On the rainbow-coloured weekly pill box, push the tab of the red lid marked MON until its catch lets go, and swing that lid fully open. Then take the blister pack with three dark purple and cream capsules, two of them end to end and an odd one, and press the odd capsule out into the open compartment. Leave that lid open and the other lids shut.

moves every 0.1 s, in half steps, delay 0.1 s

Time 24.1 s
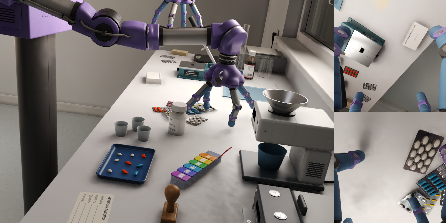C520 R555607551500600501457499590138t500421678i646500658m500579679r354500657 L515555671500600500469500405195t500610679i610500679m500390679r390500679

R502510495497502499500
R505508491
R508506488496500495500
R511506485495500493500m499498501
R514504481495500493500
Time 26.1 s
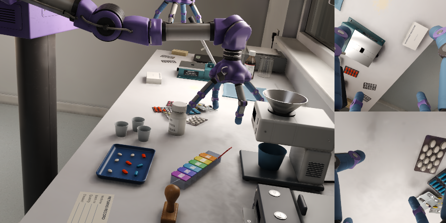C520 R560602545503600495472505596138t500421678i646500658m500578679r354500657 L515555671500600500469500405195t500610679i610500679m500390679r390500679

R500494504
R498498501500502500500
hold
hold
Rm500512500
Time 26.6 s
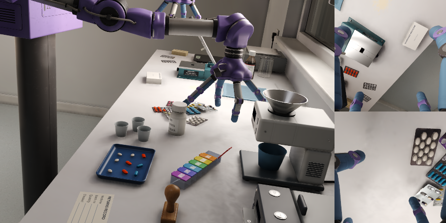C520 R560601546501600495479505598138t500421678i646500658m500579679r354500657 L515555671500600500469500405195t500610679i610500679m500390679r390500679

Rm500516498
Rm500517498
Rm500517496
Rm500517496
Rm500517495
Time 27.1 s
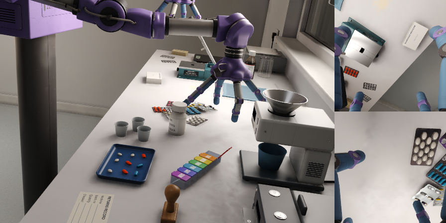C520 R560601546501600495479505598159t500421678i646500658m500600677r354500657 L515555671500600500469500405195t500610679i610500679m500390679r390500679

Rm500514495
Rm500511496
Rm500508497
Rm500506499
Rm500505499
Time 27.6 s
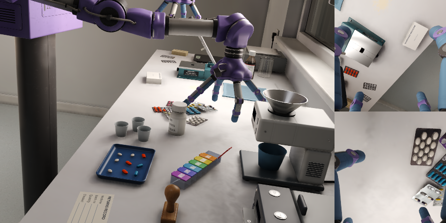C520 R560601546501600495479505598177t500421678i646500658m500618671r354500657 L515555671500600500469500405195t500610679i610500679m500390679r390500679

Rm500505499
Rm500506498
R501508504499500498500m500506498
R497520508500502494500m500505498
R494528511503504490500m500505498
R492526507501502493500m500504498
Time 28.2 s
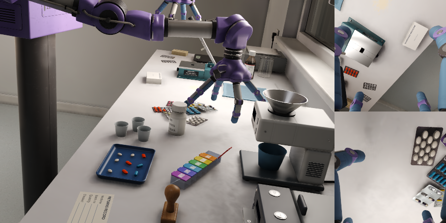C520 R560603547503600495480506598188t500421678i646500658m500628668r354500657 L515555671500600500469500405195t500610679i610500679m500390679r390500679

R497520503
R500518500
R500518500
R500510496
R501502493499502498500
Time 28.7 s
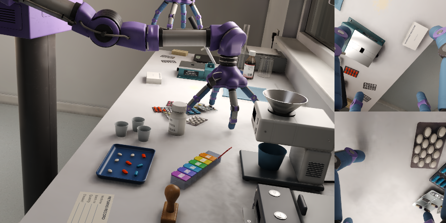C520 R559609548506600496481505598191t500421678i646500658m500632666r354500657 L515555671500600500469500405195t500610679i610500679m500390679r390500679

R504500488m501500500
R505500485499504498500m501500501
R506498483499504496500m501499502
R505498481499504496500m500499501
R506498478497504497500
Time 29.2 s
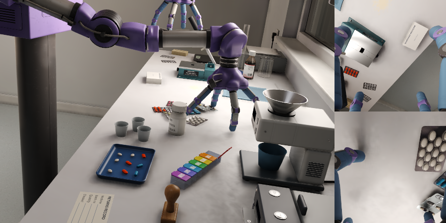C520 R560609545508600495483506598193t500421678i646500658m500633666r354500657 L515555671500600500469500405195t500610679i610500679m500390679r390500679

R508498477497504497500m499499499
R505500485
hold
Rm499499500
Rm500499501
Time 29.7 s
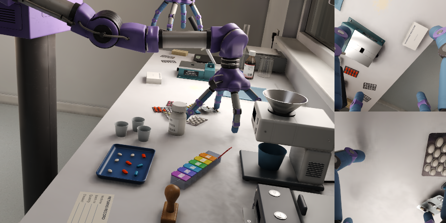C520 R561608541510599493486508599192t500421678i646500658m500632665r354500657 L515555671500600500469500405195t500610679i610500679m500390679r390500679

hold
Rm501498503
R499500498m502497503
R501500493499502498500m502497503
R504500488499504498500m502498502
R503500481497504497500m501499501
R504500477497504497500m499499500
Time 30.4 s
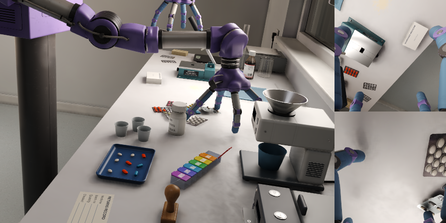C520 R562608539510599493487508599191t500421678i646500658m501632667r354500657 L515555671500600500469500405195t500610679i610500679m500390679r390500679

R506500472497506497500m498503497
R508498467494508496500m496505495
R507496465493508494500m496502497
R507496465495506493500
R507496465496506495500m501498501
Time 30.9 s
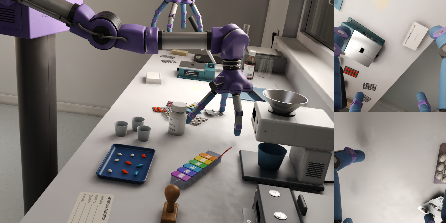C520 R563607532513599489493511599195t500421678i646500658m498636663r354500657 L515555671500600500469500405195t500610679i610500679m500390679r390500679

R508494467496508495500m502498502
R508494467494508496500m503497503
R507496465494508496500
R507496465496508495500
R507498469496506495500m501495504
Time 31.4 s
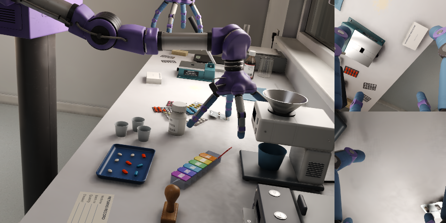C520 R565606522516597485500515599194t500421678i646500658m500635664r354500657 L515555671500600500469500405195t500610679i610500679m500390679r390500679

R506498476497504497500m500497502
R505496485497504497500m500499500
R503498492497502499500m500501499
hold
R500500500
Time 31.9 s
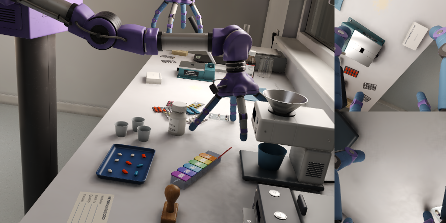C520 R567606517518597482505518598190t500421678i646500658m500631667r354500657 L515555671500600500469500405195t500610679i610500679m500390679r390500679

hold
R498498501
R499484503501490502500
R500470506501480504500
R500474517502474506500
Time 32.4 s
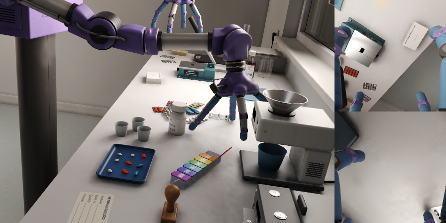C520 R566603517518597483500518598191t500421678i646500658m500632666r354500657 L515555671500600500469500405195t500610679i610500679m500390679r390500679

R498494529503470507500
R497508536503468507500
R496512534501470508500
R498518522500482506500
R500522511501494502500
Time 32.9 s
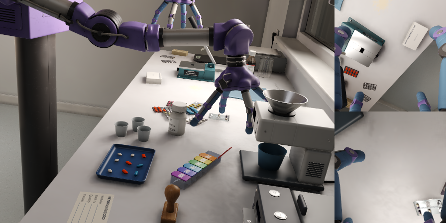C520 R566603524516598488475515595191t500421678i646500658m500632666r354500657 L515555671500600500469500405195t500610679i610500679m500390679r390500679

R499522503
R500520500
R504510499499498498500
R507502495497498497500m499499501
R510498492496496495500m499498502
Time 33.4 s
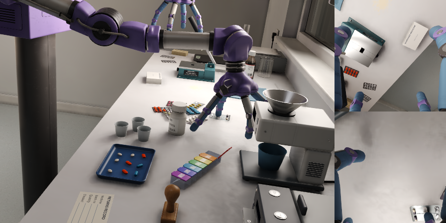C520 R566607525516598490471515595193t500421678i646500658m501634665r354500657 L515555671500600500469500405195t500610679i610500679m500390679r390500679

R514494488493496494500m499495504
R517492484491494493500m499493504
R517490483490492491500m500492505
R517492483490492491500m501492504
R516494481490492491500m503495503
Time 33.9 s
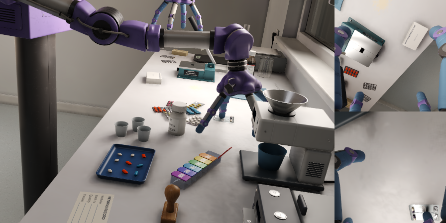C520 R570605522521597486467520592190t500421678i646500658m499631667r354500657 L515555671500600500469500405195t500610679i610500679m500390679r390500679

R515494479490492491500m504498501
R510494477491492493500m503503498
R509494475491492495500m502505497
R509496475492492497500m500507495
R508498477492492497500m498507496
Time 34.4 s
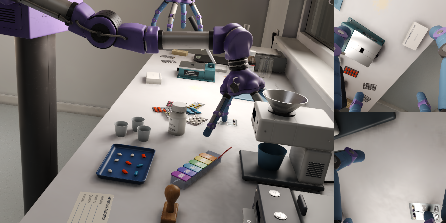C520 R573603516528594482462528588191t500421678i646500658m502632666r354500657 L515555671500600500469500405195t500610679i610500679m500390679r390500679

R505498481495494498500m496504498
R502498488497496499500m495498502
Rm496491506
Rm498491506
hold
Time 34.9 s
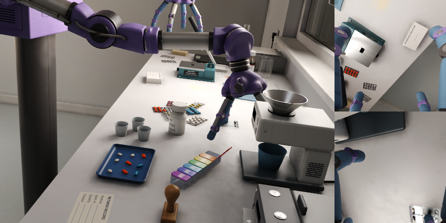C520 R574602512530594481458531585195t500421678i646500658m497636664r354500657 L515555671500600500469500405195t500610679i610500679m500390679r390500679

hold
hold
hold
Rm500498501
R499502496497498499500
R495498493494496500500
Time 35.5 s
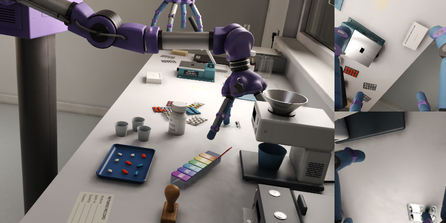C520 R574602512530594481457531585190t500421678i646500658m496631667r354500657 L515555671500600500469500405195t500610679i610500679m500390679r390500679

R492496490492494501500
R492496490491492499500
R492494490493492499500
R494492496
R499482498
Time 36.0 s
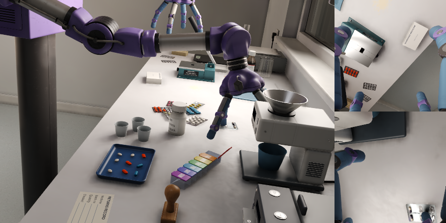C520 R572600510531593478453535581189t500421678i646500658m496630668r354500657 L515555671500600500469500405195t500610679i610500679m500390679r390500679

R501464502498500501500
R500460500
R500476500
hold
hold
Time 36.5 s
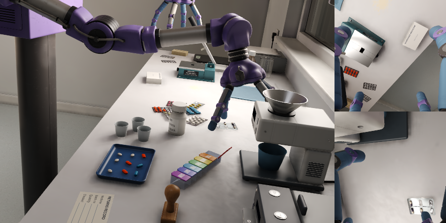C520 R572594510530592477453535581189t500421678i646500658m496630668r354500657 L515555671500600500469500405195t500610679i610500679m500390679r390500679

R495504515503506503500t500488501m504475511
R492506529507514506500t500494501m504468511
R490508539509516507500t500496500m503471508
R489508537510516509500t500500499m501482502
R489508537510516509500m501487501
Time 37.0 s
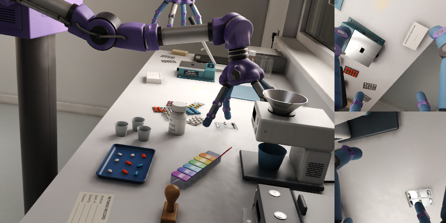C520 R570595516525595479459529586165t500414679i646500658m500599678r354500657 L515555671500600500469500405195t500610679i610500679m500390679r390500679

R491506536510516509500t500499500m500487500
R489510537510516509500t500502500m500487500
R488508535507516508500t500506500m500488500
R487508537508516510500t500508500m500487500
R487508537510518509500t500507500m500487500
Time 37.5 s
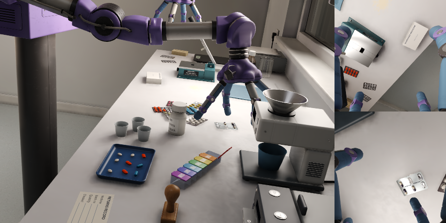C520 R567597526515598484471520594143t500417679i646500658m500580679r354500657 L515555671500600500469500405195t500610679i610500679m500390679r390500679

R485508534512518508500t500506500m500488500
R481510529510516509500t500506500m500488500
R483506522509514507500t500507500m500488500
R483506517507512506500t500508500m500488500
R483508511507510506500t500511500m500488500
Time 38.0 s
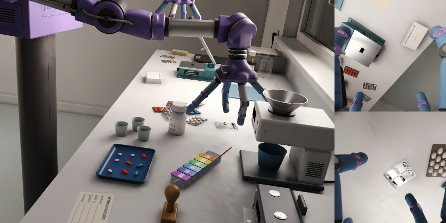C520 R563599534506599491485510598114t500428679i646500658m500562679r354500657 L515555671500600500469500405195t500610679i610500679m500390679r390500679

R483506511507510506500t500512500m500488500
R481506507506510504500t500512500m500488499
R480506508506510504500t500512500m500490496
R479508506505508507500t500512500m500496499
R481506506505508507500t500512498m500497498
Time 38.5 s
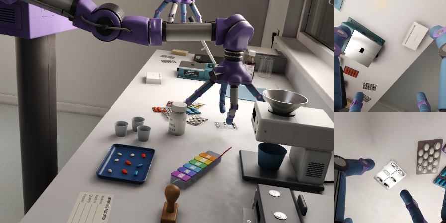C520 R557601537501600497494503600076t500448679i646500658m500544676r354500657 L515555671500600500469500405195t500610679i610500679m500390679r390500679

R481506506506510504500t500502500m500495498r501500501
R481506506506510504500t500509497i497500503m500482492r505500504
R486504503t500504499i500500499m500498499r500499500
Rt500503497i500500499m500505501r499500499
Rt500499499i502500498
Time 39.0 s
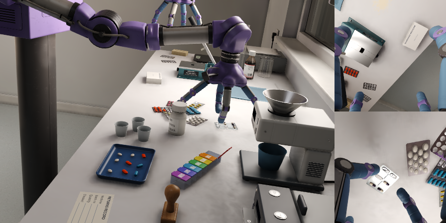C520 R553603538498600500500500600058t500458676i644500659m500535673r356500659 L515555671500600500469500405195t500610679i610500679m500390679r390500679

hold
Rm500502501
R499512498500496500500
R499532496500488496500
R499546496500486496500
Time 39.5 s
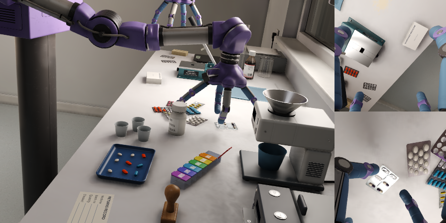C520 R553604538498600500498500600067t500457675i646500657m500543675r354500658 L515555671500600500469500405195t500610679i610500679m500390679r390500679

R499542498
R500526500
R499518503
hold
hold
hold
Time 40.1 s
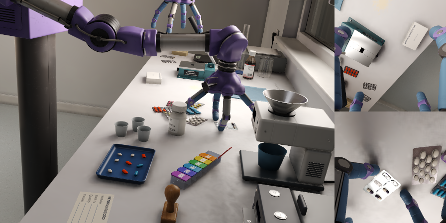C520 R554610538500600500493500600066t500458675i646500657m501543675r354500658 L515555671500600500469500405195t500610679i610500679m500390679r390500679

R498518501t500507493m499488488
R498520501t500512488
R497520503t500510492m500499499
R499514503t500506497i496500503m500492497r503500503
R500510500t500512492i493500506m500480486r508500506
R497514499t500516486i492500506m500473479
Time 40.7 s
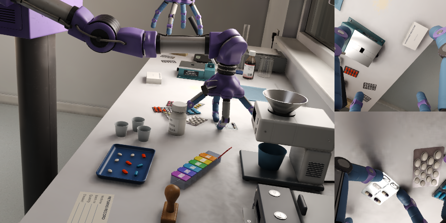C520 R553612538500600500493500600043t500469665i645500658m500532666r354500658 L515555671500600500469500405195t500610679i610500679m500390679r390500679

R498514501t500514487i492500506m500478482r508500506
R498514501t500513491i492500506m499482488r508500506
R498512501t500510494i492500506m499488493r508500505
Rt500508496m499492496r508500505
Rt500505497m499496498r508500505
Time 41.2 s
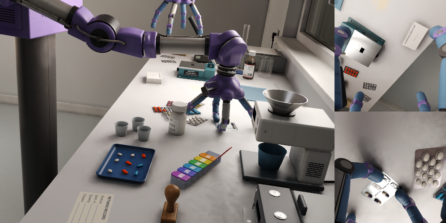C520 R554613537500600500493500600038t500469662i638500664m501527660r364500665 L515555671500600500469500405195t500610679i610500679m500390679r390500679

Rt500503498m499500500
R496514501t500502499r505500504
Rr504500503
Ri493500505
Rr506500504
Ri492500505
R498508501m500498500r507500505
R498502501
R498494501r508500505
R498486501i493500505m501499499r508500505
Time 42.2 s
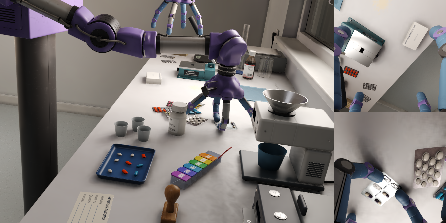C520 R554613537500600500493500600039t500469662i635500665m500528661r365500666 L515555671500600500469500405195t500610679i610500679m500390679r390500679

R498478501t500501500m501500500r507500505
R500468500t500499500m501501500r502500502
R500460500i502500499m500502501r497500499
R500452500i505500497m499502501r494500496
R500460500t500501501i514500489m499502502r485500489
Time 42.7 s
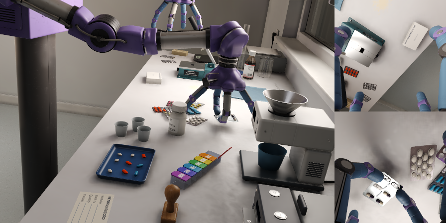C520 R553605537500600500493500600040t500469662i631500669m501529661r369500669 L515555671500600500469500405195t500610679i610500679m500390679r390500679

R500480500i514500489
Rr489500491
hold
hold
hold
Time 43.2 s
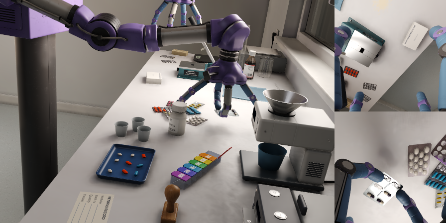C520 R553601538500600500493500600041t500470663i645500658m500530663r355500659 L515555671500600500469500405195t500610679i610500679m500390679r390500679

R500500500
hold
hold
Rt500500499
hold
hold
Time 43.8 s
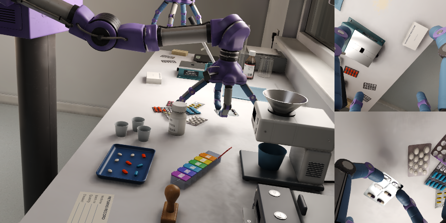C520 R553601538500600500493500600041t500470663i645500658m500530663r356500659 L515555671500600500469500405195t500610679i610500679m500390679r390500679

hold
hold
hold
hold
hold
hold
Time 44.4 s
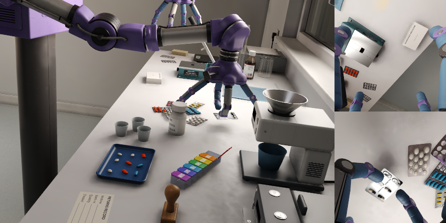C520 R553601538500600500493500600041t500470662i645500658m500530663r356500659 L515555671500600500469500405195t500610679i610500679m500390679r390500679

hold
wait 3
Rt500499501m500501500
R498508501500496500500t500494506m500512512
R498516501500494500500t500489512
R496520501500494500500m500510510
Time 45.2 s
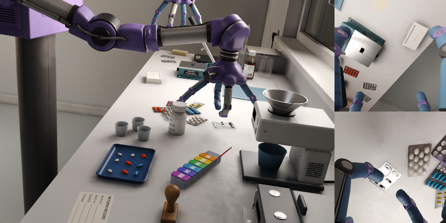C520 R553602538500600500492500600045t500468664i645500658m500533666r356500659 L515555671500600500469500405195t500610679i610500679m500390679r390500679

R497520499500494500500m500504503
R497522499t500496503
R499526498t500499500
R500526500
R501524502t500500499
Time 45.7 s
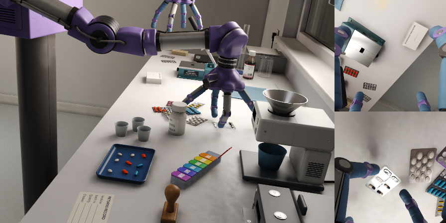C520 R552607538499600500488500599066t500457676i645500658m500543675r356500659 L515555671500600500469500405195t500610679i610500679m500390679r390500679

R500514500t500499500
R498510501
Rt500499501
hold
Rt500498502
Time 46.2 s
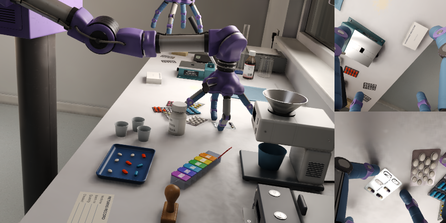C520 R553610538500600500488500599065t500458674i645500658m501543675r356500659 L515555671500600500469500405195t500610679i610500679m500390679r390500679

Rt500506494m499488488
R498514501t500511488
R498516501m500489490
R500510500t500508494m500491497
R502506499m500494499
R500506500t500503500m500495500
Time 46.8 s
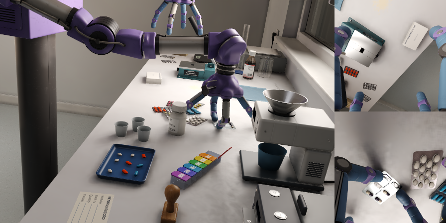C520 R552612538500600500488500599040t500470663i645500658m500529663r356500659 L515555671500600500469500405195t500610679i610500679m500390679r390500679

R498508501t500504499m500499499
R498510501t500503499m500497498
Rt500499499i499500501m500494497r500500499
R499510503t500501498i495500505m500490495r503500503
R498510501t500502497i492500506m500489494r507500506
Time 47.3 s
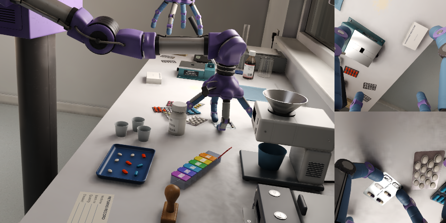C520 R553613538500600500488500599041t500469664i645500658m500530664r356500660 L515555671500600500469500405195t500610679i610500679m500390679r390500679

Ri492500506r508500506
Ri492500506r509500507
Ri492500506r508500506
hold
hold
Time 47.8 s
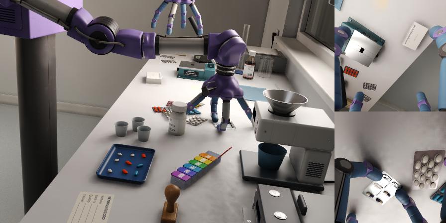C520 R553613538500600500488500599041t500466664i637500665m501527662r363500666 L515555671500600500469500405195t500610679i610500679m500390679r390500679

R497504499i492500505r507500505
R497500499
R498498501i492500505
R498494501i492500505m499493497
R500488500t500503498i492500505m500495500
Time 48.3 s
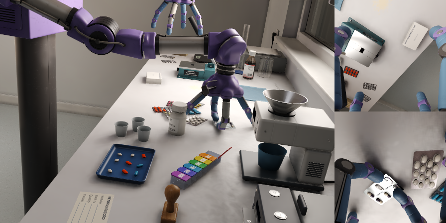C520 R553612538500600500488500599030t500470662i632500668m500520658r367500668 L515555671500600500469500405195t500610679i610500679m500390679r390500679

R500484500t500503498i492500505
R500480500t500503499i491500505m500497500r502500501
R500482500t500503499i492500504
R500488500t500502503i523500484m500507504r483500487
Rt500502503
